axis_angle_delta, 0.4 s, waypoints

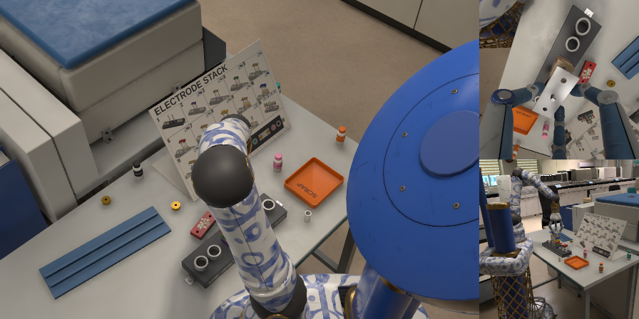R 122 -312 1019, 0 1 -100, 65 -76 -1, 42, tips 0 -34 146, 23 14 145, -23 14 145. Base. Camera 173 466 2111, -5 -64 -77, -100 8 0

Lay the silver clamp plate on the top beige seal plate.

position: 0.5 0.5 -0.4; rotation: 0.99 -0.12 -0.05 0.5; gripper: 2.6; thumb: 0.0 0.7 -0.2; index: 0.0 -0.5 -0.1; middle: 0.0 -0.5 -0.1
base: 0.0 0.0 0.0
